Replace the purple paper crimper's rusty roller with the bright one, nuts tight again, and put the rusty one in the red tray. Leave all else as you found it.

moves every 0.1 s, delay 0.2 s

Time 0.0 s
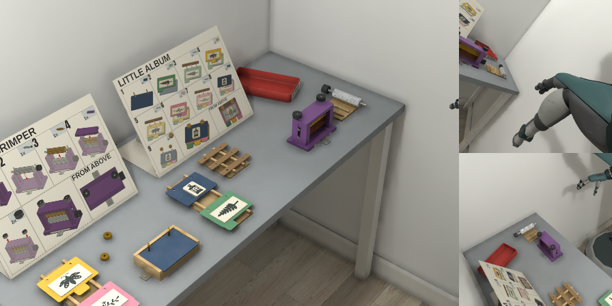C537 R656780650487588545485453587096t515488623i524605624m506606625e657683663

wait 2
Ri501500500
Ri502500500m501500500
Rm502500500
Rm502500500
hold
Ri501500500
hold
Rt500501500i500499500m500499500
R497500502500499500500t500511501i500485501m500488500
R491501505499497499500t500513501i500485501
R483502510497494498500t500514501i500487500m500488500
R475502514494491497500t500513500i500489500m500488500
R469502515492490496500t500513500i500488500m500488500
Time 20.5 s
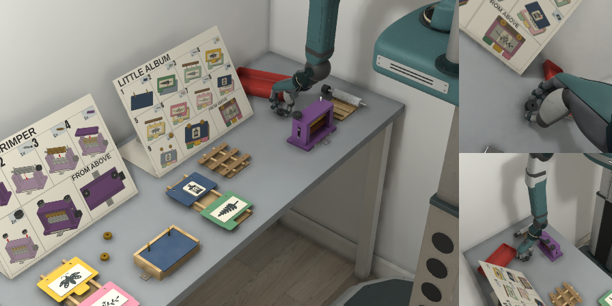C537 R540815721497600504434495575019t515530624i524565625m506563624e571677692

hold
Rt502510498i499494499m500496499
Rt500499500i500499500m500499500
Rt500498500i500502500m500502500
Rt500496500i500504500m500504500
Rt500492500i499508500m500509500
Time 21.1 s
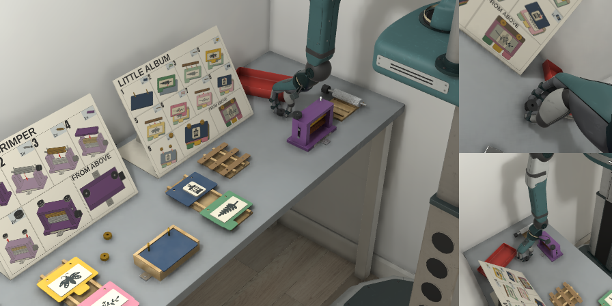C537 R540815721497600504434495575022t515528624i525566626m506564625e571677692

Rt500491500m500509500
Rt500491500m500505500
Rt501493500i500501499
R500497500t501494501
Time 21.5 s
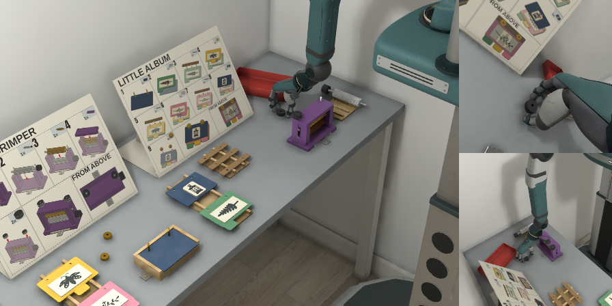C537 R540815721497600504434495575038t515520624i524574626m506573625e571677692

R500489500i500499500
R501479497501500501500t500501500
R502470491503499503500t500504500
R505464482506498506500t500506500i500497500m500497500
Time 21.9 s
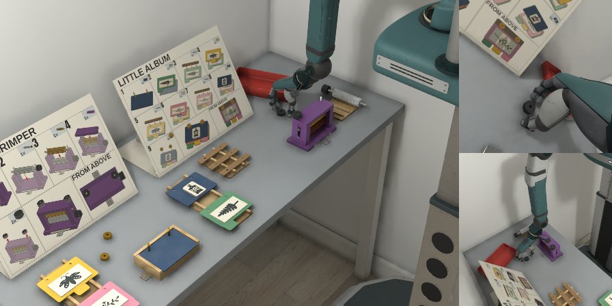C537 R540811721496600504434494575042t515516624i524573625m506573625e570672692

R508462472509497509500t500505500i500497500
R511463464509496509500t500501500i500499500m500501500
R512466460507495507500t500507499i500496499m500497499
R512473460502495501500t500502500i500499500m500499500
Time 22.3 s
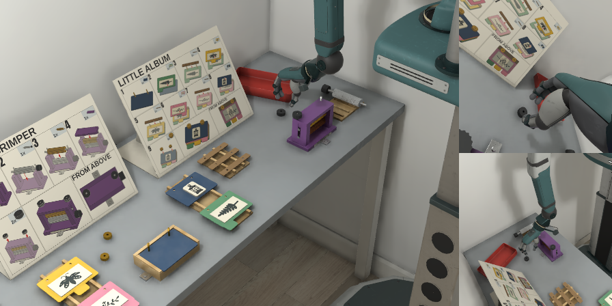C537 R543793709484597516432478570035t516522624i524571625m506572625e568661690

R512484463495495494500t500509498i499495499m500495499
R512495466490496490500t500499500i500501500m500501500
R511502469488496487500m500501501
R508508477490497489500
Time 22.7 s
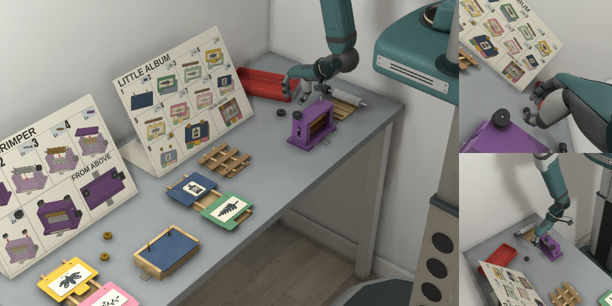C537 R549788693492599507426489566027t516527623i523568625m506569624e564653686

R504513488494499494500
R501513496
hold
R500501500
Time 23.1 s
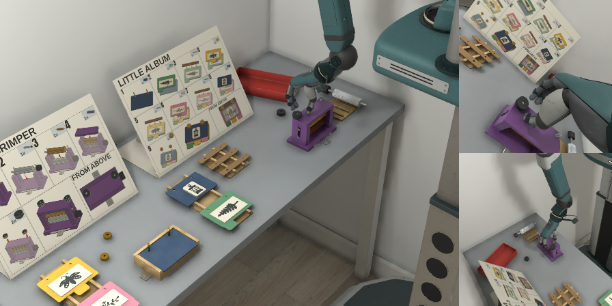C537 R551792688499600500424500565031t516524624i524569625m506570625e562653684

hold
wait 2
R501500500
R508500496
R513500492
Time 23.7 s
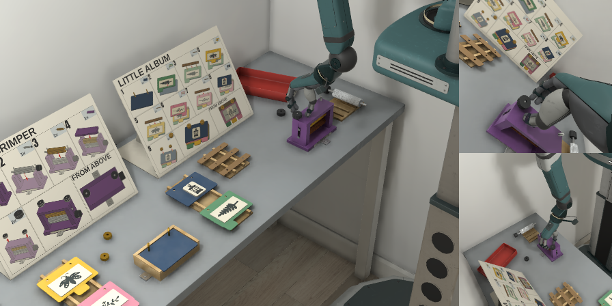C537 R551792688499600500424500565031t516524624i524569625m506570625e562653684

R504500485500497500500
R490500479500493500500
R483501473500491499500
R481501473500490499500i501490500
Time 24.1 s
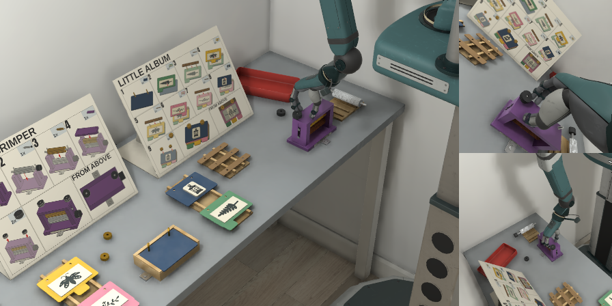C537 R552792684499600500422499562035t516524624i523578626m506570625e561654681

R476501489i500492499m501493498
R473500510i500498500m501491498
R487499522499504500500i500501500m500498500
R507499525499507500500
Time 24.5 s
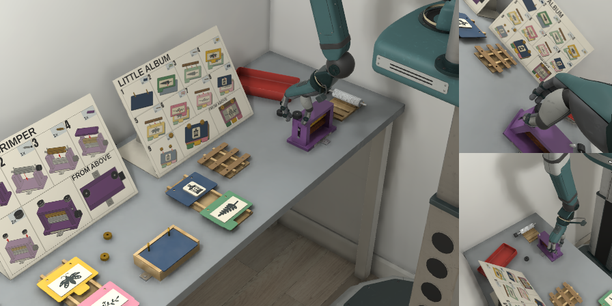C537 R544792679500600500417500555030t516524624i524568625m506570625e557653676

R517499525500509500500m500501500
R519500523501508501500t492502500
R523500508501505501500t488509500
R526501489t492511499
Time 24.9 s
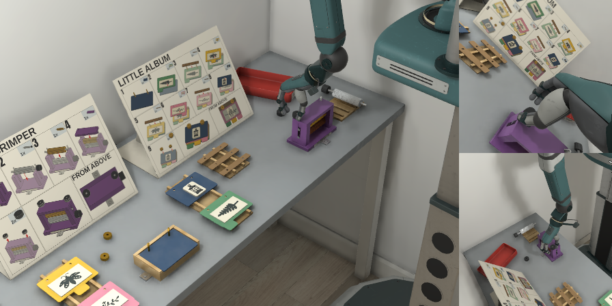C537 R546792688500600499423501563040t523514625i524569625m506569625e562652683

R512500477500497500500t498503500
R493499474500493500500t501500500
R484500473500490499500
R481501474500490499500i500490499
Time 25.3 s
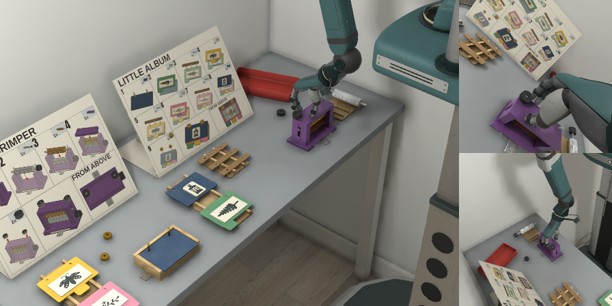C537 R552792684499600500422499563034t514525624i524578626m507570625e560654681

R476501489i499493499m501493499
R473500509i500499500m500492499
R487499522500503500500m500498500
R507500525500507500500
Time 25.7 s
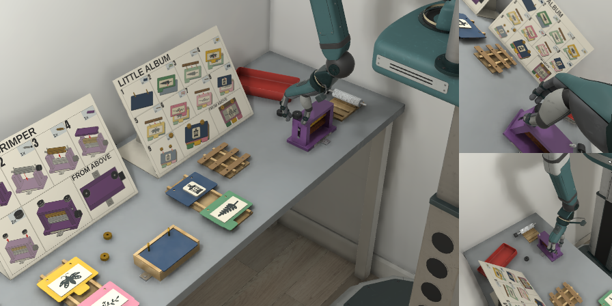C537 R543792679500600500417500555030t515524624i524568625m507570625e556652675

R517500525500509500500i500501500m500501500
R520500523500508500500t492501500
R524500509501505501500t491507499
R526500490t492511498
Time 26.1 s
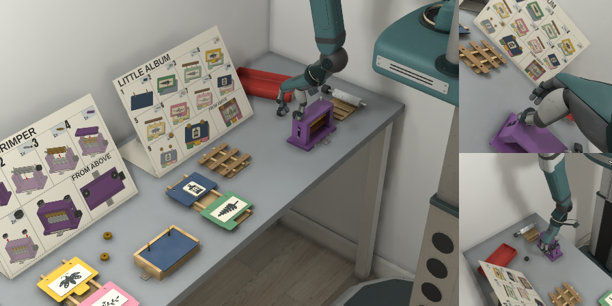C537 R546792688500600499423501563040t524515625i524570626m507569625e562652683

R512500477500497500500t497504499
R493500474500493500500t499501500
R484501473500490499500
R481501474500490499500i500490499
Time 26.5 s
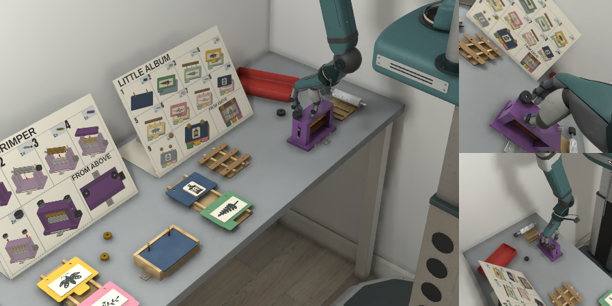C537 R552792685499600500423499564034t513525624i523577626m507570625e560654681

R476501489t501499500i500493499m501493498
R473500509i500498500m500492498
R487499522500503500500i500501500m500498499
R507499525499507500500
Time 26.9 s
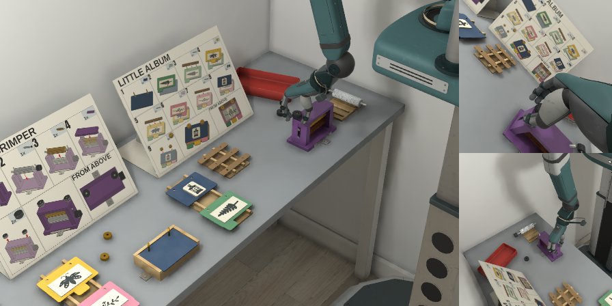C537 R542792680500600500417500555030t515524624i524568625m507570625e556653675

R517499525500509500500m500501500
R520500523500508500500
R524500509501505500500t489509499
R526501489t492511499
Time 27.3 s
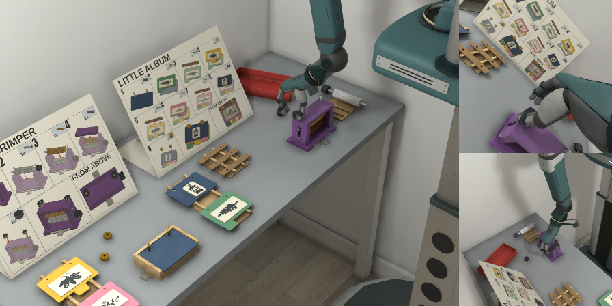C537 R546792688500600499422500563040t523514625i524570625m506569625e562652683

R511500477500497500500t498503500
R493499474500493500500t501500500
R484500473500491500500
R481501474500490500500i500489499
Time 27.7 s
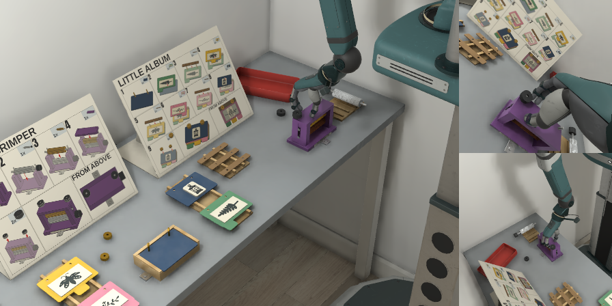C537 R552792685499600500423500564034t513525624i523577626m506570625e560653681

R476501489m501493499
R473500510i500498500m500492499
R487499523499503500500i500501500m500498500
R507500525499507500500
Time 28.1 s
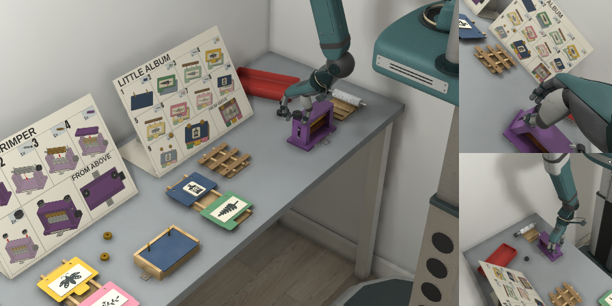C537 R543792679499600500417499555030t515524624i524568625m507570625e556652675

R518500525500509500500m500501500
R520500523500508500500t492501500
R524500509501505501500t487508499
R526500489t491511499
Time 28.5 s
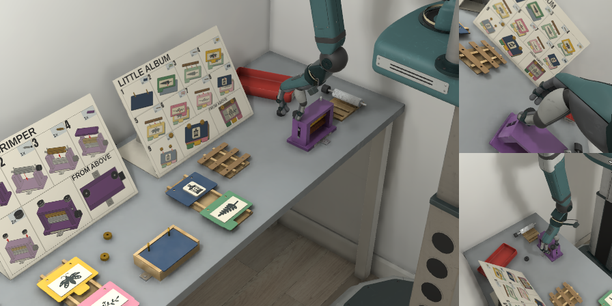C537 R546792688500600499423501563040t524515625i524569625m506570625e562652683

R512500476500497500500t498504499
R492500474500493500500t501500500
R484501473500490499500
R484501472500490499500i501490499
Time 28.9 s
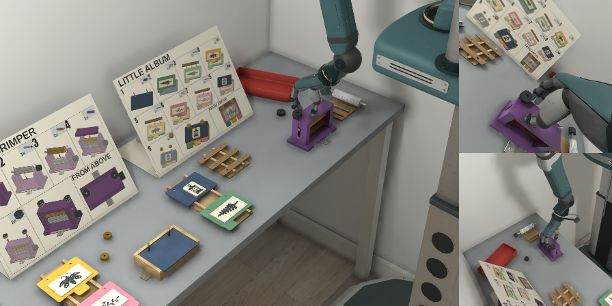C537 R552792685499600500423499564033t513525624i523577626m506570625e560653681

R490501479499493499500i500493499m501493499
R496500490i500499500m500491498
Rm500495499
R500500500m500499500
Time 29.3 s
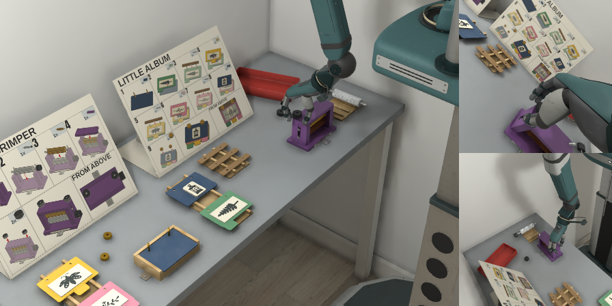C537 R547792676500600500416500555030t515524624i524568625m506570625e556653675

R500500500i500501500m500501500
hold
R500500500m500501500
R500500500
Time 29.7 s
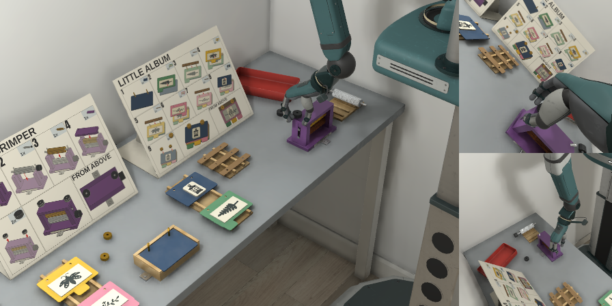C537 R547792676500600500416500555031t515524624i524570625m506569625e556653675

hold
hold
R486500510
R476500521500501500500
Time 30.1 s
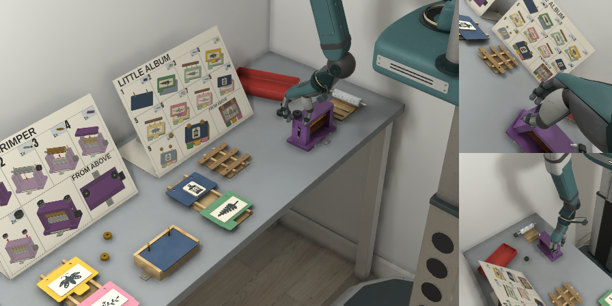C537 R547792676500600500416500555031t515524624i524570625m506569625e556653675

R488499526500504500500
R507499525500507501500
R518499525500509501500
R521500523500508500500
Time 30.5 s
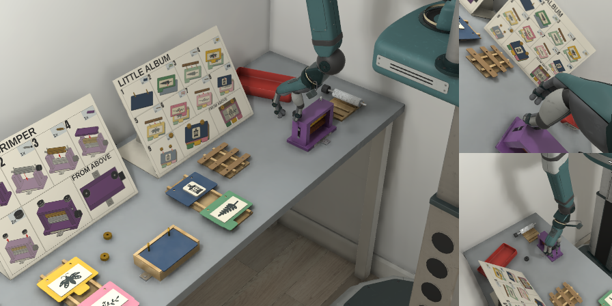C537 R542792684500600499418500558032t518523624i524570625m506569625e559652678

R525500509501505500500t489506500
R526500489t491511498
R511500476500497500500t497504499
R492500474500493500500t499501500
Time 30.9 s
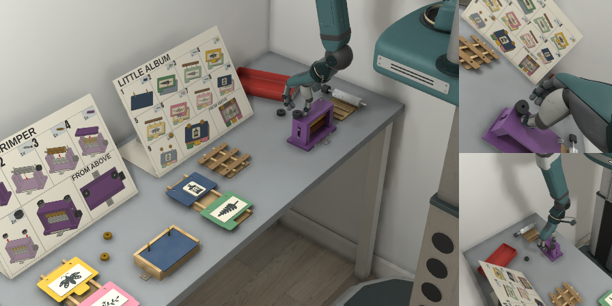C537 R553792688500600500425500566032t515523625i524570625m506569625e563653684

R484501473500490499500
R482501474500490499500t502499500i500490498
R476501489i500493499
R473500509i500499500m500492498
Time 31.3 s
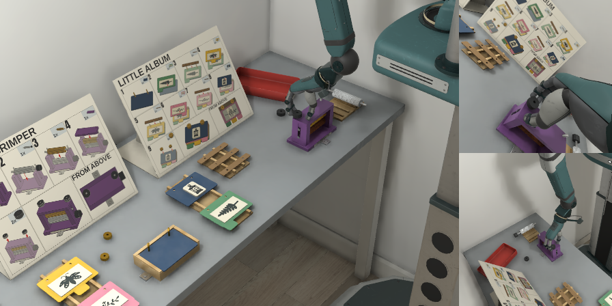C537 R548792679500600500417500557034t514524624i524570625m506576626e557653677

R487499522500503500500m500498499
R507499525500507500500m500500501
R517500525500509500500i500501500m500501500
R520500523500509500500t492501500m500501500
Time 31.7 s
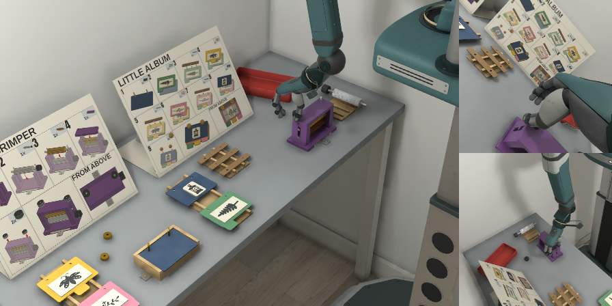C537 R543792685500600500419500559032t523522624i524569625m506569625e559651678

R525500508t489507500
R526500490t490511499
R511500477501497500500t497504499
R492500474501493500500t500501500
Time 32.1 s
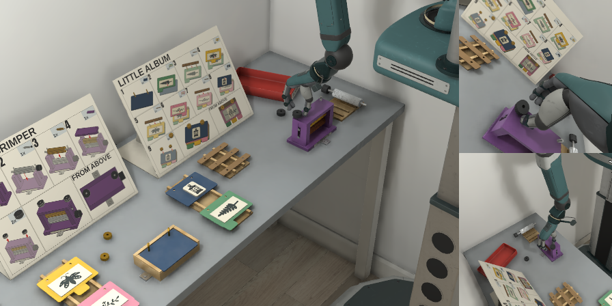C537 R553792688500600499424500566032t515523624i524570625m506570625e563652684

R484501473500490500500t502499500
R481501474500490499500i500490499
R476501489i500494499m501492499
R473500510499499500500i500499500m500491499
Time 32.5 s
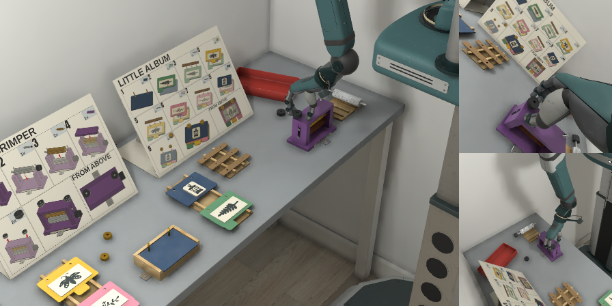C537 R548792679500600500417500556034t515524624i524570625m506576626e557653677

R487499523500504500500m500498500
R507499525500507500500
R518499524500509500500
R520500523500508500500m500501500
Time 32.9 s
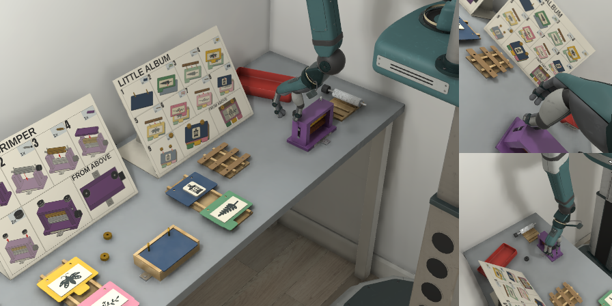C537 R543792685500600499419500559032t523522624i524569625m506569625e559651678

R524500509501505501500t490507500
R526501489t493510499
R512500476500497500500t498503500
R493499474500493500500
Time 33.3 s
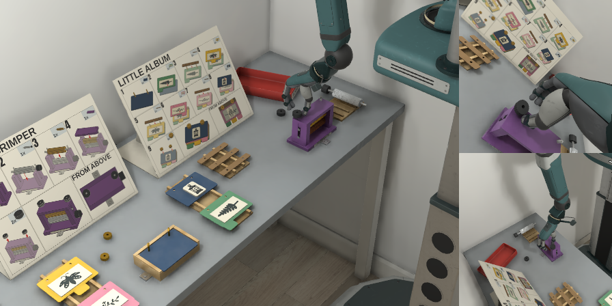C537 R551791689499600500425500566032t516523625i524569625m506570625e563653684

R484500473500490499500t502499500
R482501475500490499500i499490499
R477501491m501492498
R473500511i500499500m500493499
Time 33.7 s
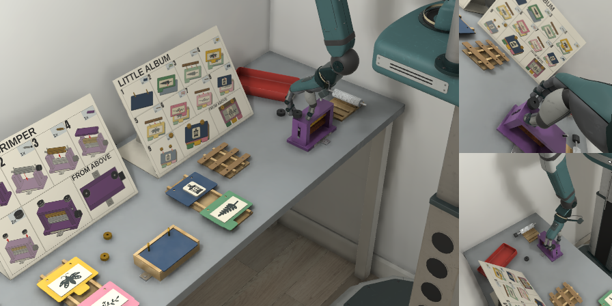C537 R547791678500600500417500556033t515524624i524570625m506575626e557653676

R487499523499504500500i500501500m500498500
R507500525499507500500
R518500524500508500500m500501500
R519500523501508500500
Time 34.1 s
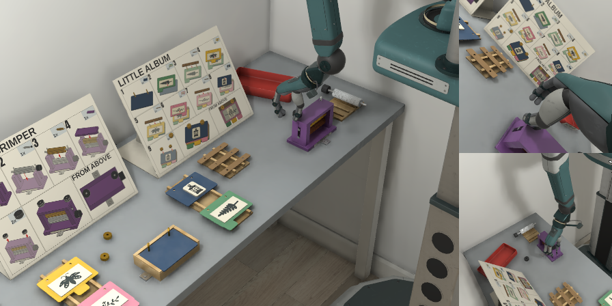C537 R543791685500600499420501559032t523523625i524569625m506569625e559651678

R516500512t491507499
R512501496500501500500t494510498
R502500483500497500500t498503499
R492499480501494500500t499500500
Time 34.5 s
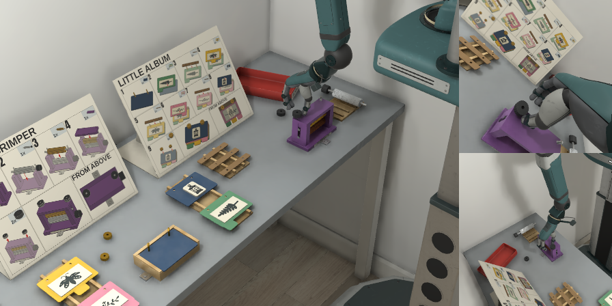C537 R549791690500600499424500565032t516523624i524570625m507570625e562652683

R492500487t501499501
R496501496500498500500
R499500499t501500500
hold
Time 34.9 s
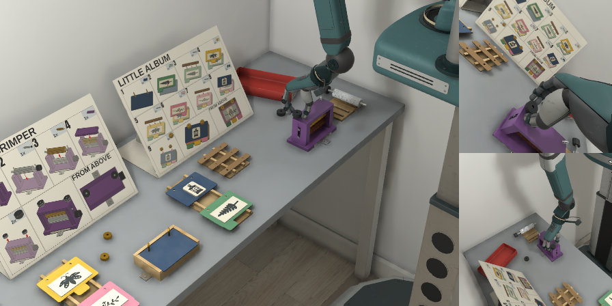C537 R547791684500600500420500560031t514524624i524570625m507570625e559652680

Rt501506500i500495500m500495500
Rt500505500
R500500501i500495500m500495500
Rt500499500i500495500m500499500
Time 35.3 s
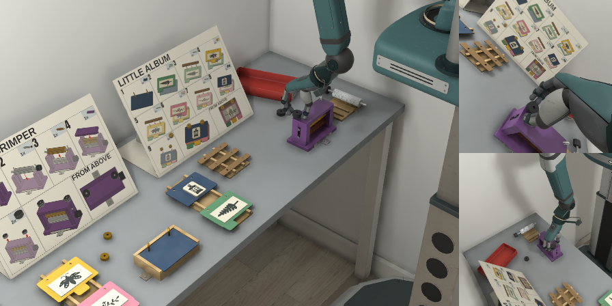C537 R547791684500600500420500560026t515527624i524567625m507567625e559652679

Ri500495500
Ri500495500m500501500
Rt500508499i500498499m500496499
Rt502519495i499494497m499491497
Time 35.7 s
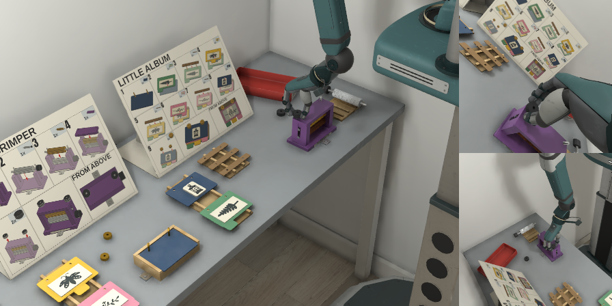C537 R547791684500600500420500560024t515526625i524562626m507566626e559652679

Rt503528490i498489495m499487494
Rt502525491m499488495
Rt501519494i498491497m500491496
Rt500519494m500490496
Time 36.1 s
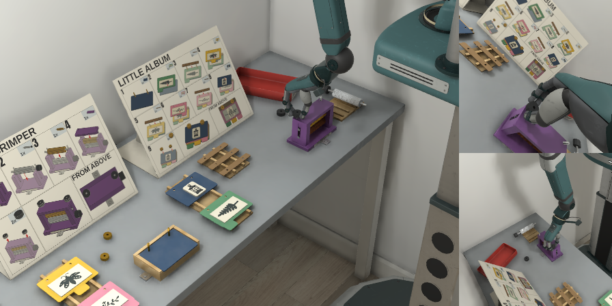C537 R547791684500600500420500560018t517530624i524561625m506565625e559652679

Rt500520493
Rm500489496
Rt500523492i499491497m500488495
Rt500525491i498490497m500487495
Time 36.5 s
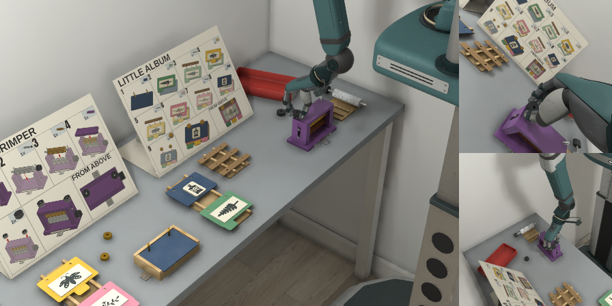C537 R547791684500600500420500560018t517530624i523560624m506565625e559652679

R500499501t500526490i498489496m500486494
R500497501
R500496501i499491497
R500496500
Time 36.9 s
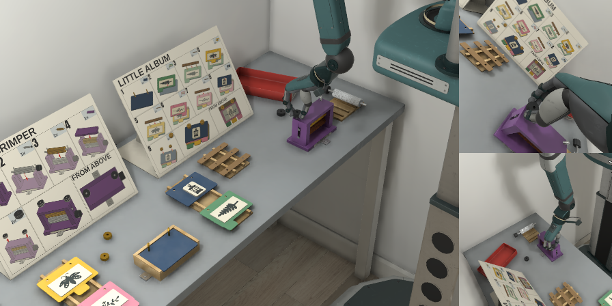C537 R547791684500600500420500560017t517530624i523559624m507565625e559652679

R500491499
R501486497501500502500
R504490486504498506500
R509499475507495510500t500524491i498494498m499483493
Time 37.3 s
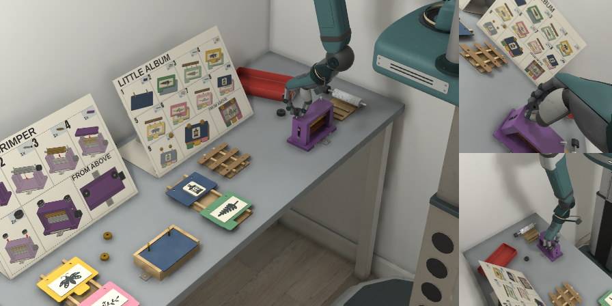C537 R547788684499600500420499560015t516531624i524557624m507566625e560648679

R512512467507493510500
R514522464504493506500
R513531467499493498500
R511536472495494491500
